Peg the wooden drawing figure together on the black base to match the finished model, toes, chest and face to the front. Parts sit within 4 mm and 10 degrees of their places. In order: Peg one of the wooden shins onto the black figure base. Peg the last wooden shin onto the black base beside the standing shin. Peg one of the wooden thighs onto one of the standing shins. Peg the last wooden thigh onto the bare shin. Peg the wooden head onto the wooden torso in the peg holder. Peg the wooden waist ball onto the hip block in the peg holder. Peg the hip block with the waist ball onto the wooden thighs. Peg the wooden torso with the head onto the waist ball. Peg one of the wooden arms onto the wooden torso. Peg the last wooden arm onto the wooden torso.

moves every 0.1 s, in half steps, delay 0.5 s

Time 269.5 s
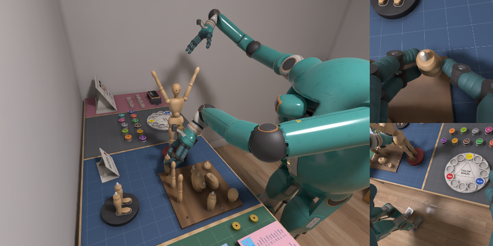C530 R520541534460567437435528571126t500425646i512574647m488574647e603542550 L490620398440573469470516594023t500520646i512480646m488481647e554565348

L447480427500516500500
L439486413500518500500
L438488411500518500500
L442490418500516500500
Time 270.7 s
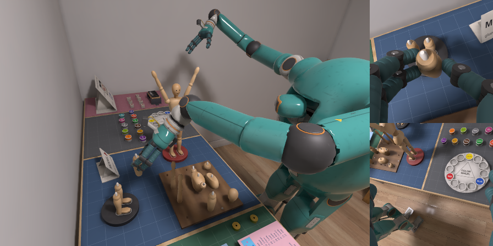C530 R520541534460567437435528571126t500425646i512574647m488574647e603542550 L467601367434574484494516599023t500520646i512480647m488481647e558552323

L475502494
L462502490498500504500
L454504490
L454506490498500504500
L457504490498500504500
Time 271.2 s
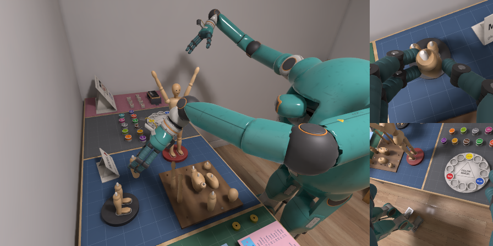C530 R520541534460567437435528571126t500425646i512574647m488574647e603542550 L466601366434573484494517598023t500520646i512480647m488481647e558552323

L472508491
L486514496
L496516498498502501500
L500516500
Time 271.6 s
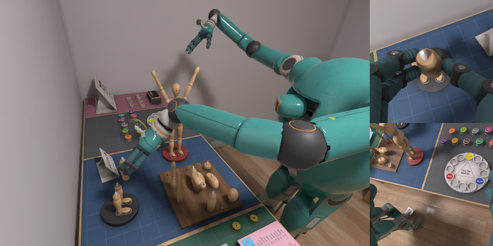C530 R520541534460567437435528571126t500425646i512574647m488574647e603542550 L457602364433572483494518598023t500520646i512480647m488481647e556553329

L500514500
L498514501
L500512500
L502510499
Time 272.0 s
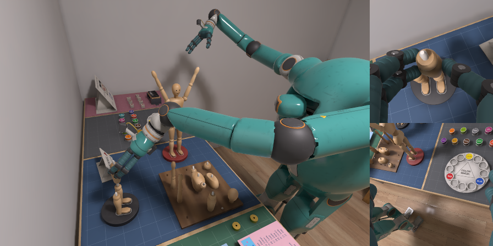C530 R520541534460567437435528571126t500425646i512574647m488574647e603542550 L453604363432571482494519598023t500520646i512480647m488481647e555555332

L500506500
hold
hold
hold
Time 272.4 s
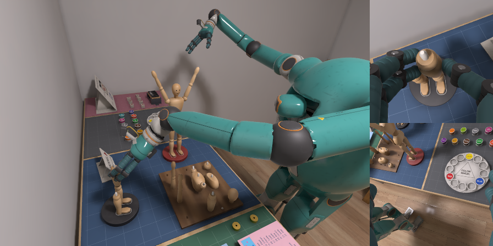C530 R520541534460567437435528571126t500425646i512574647m488574647e603542550 L453607363431571482495519598023t500520646i512480647m488481647e555557332

Lt500499500m500502500
L502498499t500501500m500501500
L500496500t500502500i500498500m500498500
L500494500t500503500i500497500m500497500
L505486501t500504500i500495500m500496500
L514474504t500507500i500492500m500491500
L525460506t500507499i500494500m500492499
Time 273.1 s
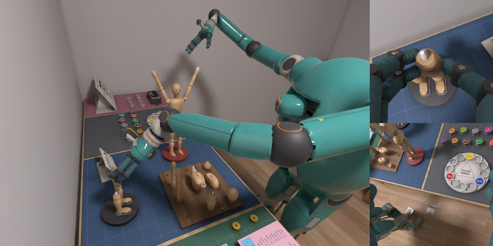C530 R520541534460567437435528571126t500425646i512574647m488574647e603542550 L453608363431571482495519598023t500521646i512480647m488481647e555557332

L535454507500502500500m500495499
L548466502500506500500t500502500
L562486498502510499500
L580502494501514497500
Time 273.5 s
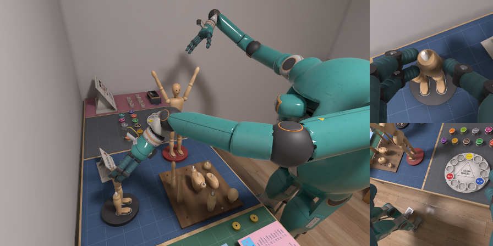C530 R520542534460567437435528571126t500425646i512574647m488574647e603542550 L454606363431571482495519598031t500524646i512476647m488477647e555555331

L597508492501516497500
L605512489501518497500
L610514489501520497500
L610514489502520496500
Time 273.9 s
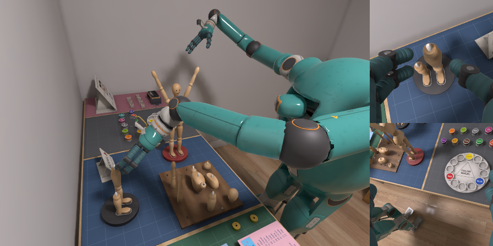C530 R520541534460567437435528571126t500425646i512574647m488574647e603542550 L462598364431570485498519598042t500530645i512471647m488471647e559551321

L608514490502520496500
L608514490501520497500
L608516490501520497500
L606522491502520496500
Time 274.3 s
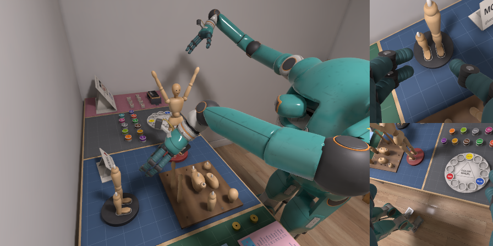C530 R520541534460567437435528571126t500425646i512574647m488574647e603542550 L483600362430571494510519598042t500530646i512471647m488471647e570550303

L601530490501518497500
L581542492502514499500
L561548497502510499500
L537540497
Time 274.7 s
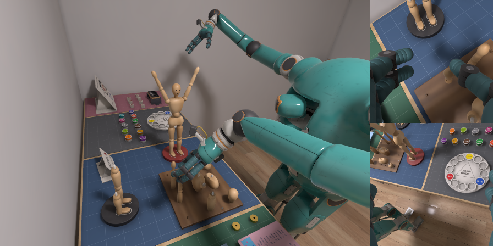C530 R520541534460567437435528571126t500425646i512574647m488574647e603542550 L507603360431572504524517595042t500530646i512471647m488471647e583549290

L518526499499502498500
L507514500
hold
hold
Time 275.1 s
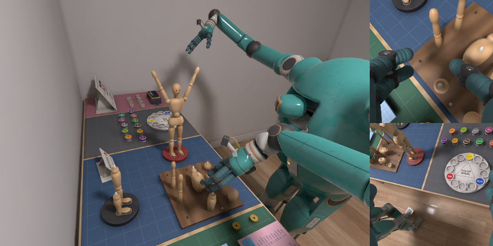C530 R520541534460567437435528571126t500425646i512574647m488574647e603542550 L527610358433573513536516592042t500530646i512471647m488471647e595550283

hold
L498512501
L496524500
L496536500e493518504
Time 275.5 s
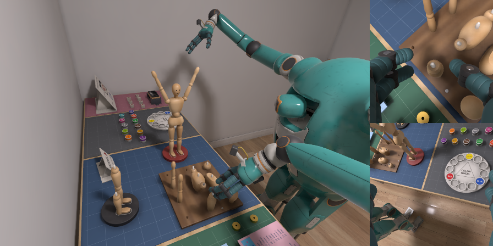C530 R520541534460567437435528571126t500425646i512574647m488574647e603542550 L531615358434574514537516591042t500530646i512471647m488471647e596552282

L496544500
L497544502
L497540502
L497530502
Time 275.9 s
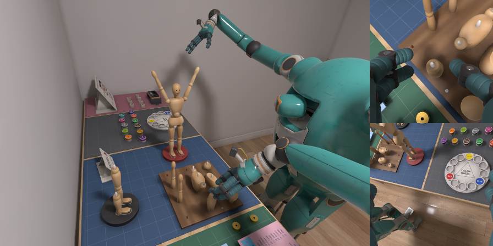C530 R520541534460567437435528571126t500425646i512574647m488574647e603542550 L530617358434574514537516591042t500530646i512471647m488471647e595554282

L498524501
L500514500
hold
hold
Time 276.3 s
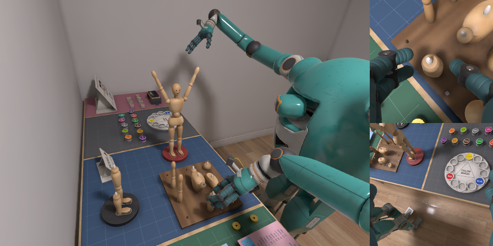C530 R520541534460567437435528571126t500425646i512574647m488574647e603542550 L529626358434574514537516591042t500530646i512471647m488471647e594559284

Lt500495500i500504500m500504500
Li500505500m500505500
Lt500494500i500505500m500505500
Lt500495500i500505500m500505500
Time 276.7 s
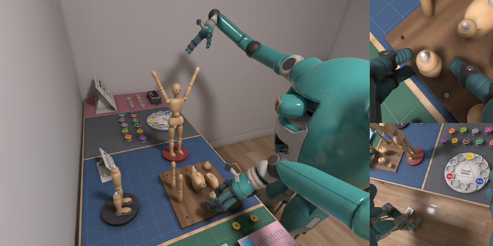C530 R520541534460567437435528571126t500425646i512574647m488574647e603542550 L529630358434574514537516591042t500530646i512471647m488471647e594562284

Lt500495500i500505500m500505500
Lt500495500i500505500m500505500
Lt500495500i500505500m500505500
Lt500499500i500501500m500505500
Lt500497499i500502499m500501499
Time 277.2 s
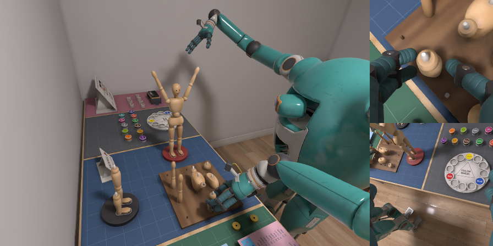C530 R520541534460567437435528571126t500425646i512574647m488574647e603542550 L529630358434574514537516591030t500524646i512477647m488477646e594562284

hold
L500498500
L500488500m500501500
L500476500
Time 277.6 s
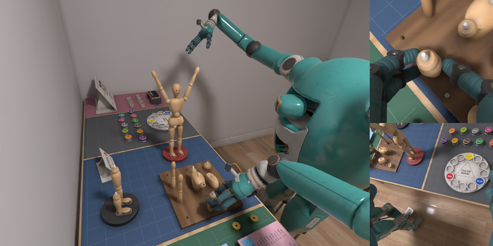C530 R520541534460567437435528571126t500425646i512574647m488574647e603542550 L529630358434574514537516591023t500521646i512480647m488481647e594562284

L501470497
L502470492
L498478480500502500500
L491488473
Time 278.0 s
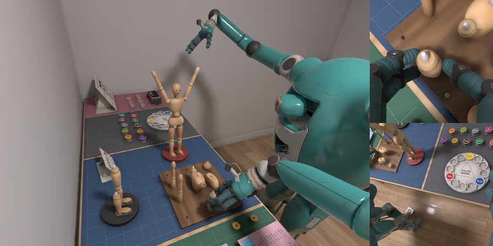C530 R520542534460567437435528571126t500425646i512574647m488574647e603542550 L529629358434574514537516591023t500520646i512480647m488480646e594561284

L468486473500504500500
L443478478500508500500e494468501
L420472482500510500500e480466509
L409470487500510500500
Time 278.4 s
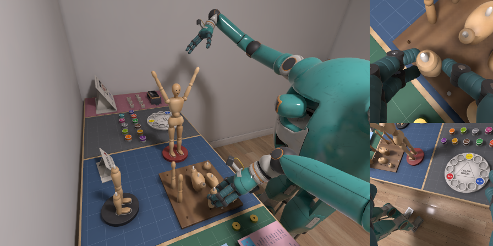C530 R520541534460567437435528571126t500425646i512574647m488574647e603542550 L529623356434574515538516591023t500520646i512480647m488480647e596556282

L403466490500512500500
L401468489499512498500
L401466489500512500500
L403468490500512500500
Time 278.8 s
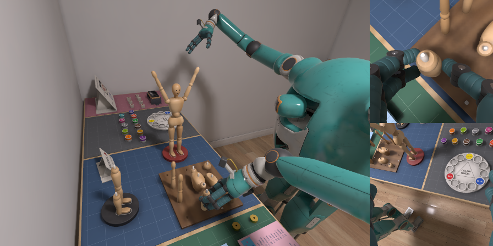C530 R520542534460567437435528571126t500425646i512574647m488574647e603542550 L518619351435574518542516589023t500520646i512480647m488480647e595550282

L401466489500512500500
L403466490498510501500
L413470491498510501500
L423474492500510500500
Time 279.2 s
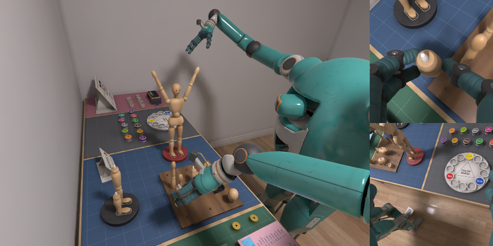C530 R520542534460567437435528571126t500425646i512574647m488574647e603542550 L497612349437574523550516585023t500520646i512480647m488480647e587546288

L442482492500506500500
L460486496498504501500
L482492497
L495496499
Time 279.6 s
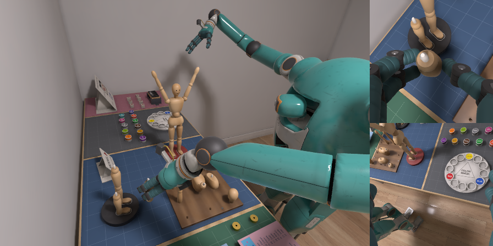C530 R520541534460567437435528571126t500425646i512574647m488574647e603542550 L476604348439574528557516581023t500520646i512480647m488480647e577545296

hold
hold
L500502500
hold
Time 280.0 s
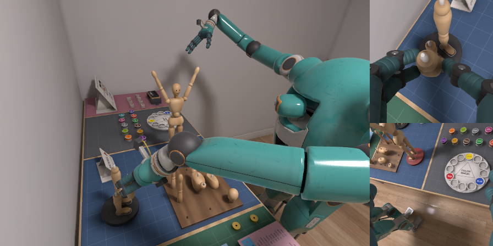C530 R520541534460567437435528571126t500425646i512574647m488574647e603542550 L467601347440574530560517579023t500520646i512480647m488480647e571547302

hold
L499502498
hold
L500500500
hold
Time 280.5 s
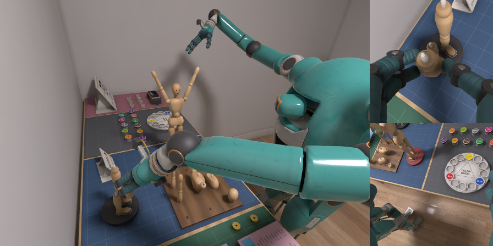C530 R520541534460567437435528571126t500425646i512574647m488574647e603542550 L467601347440574530559517579023t500520646i512480647m488480647e571547302

hold
L490500506
L477500511
L465502519
L458502520
L458502520
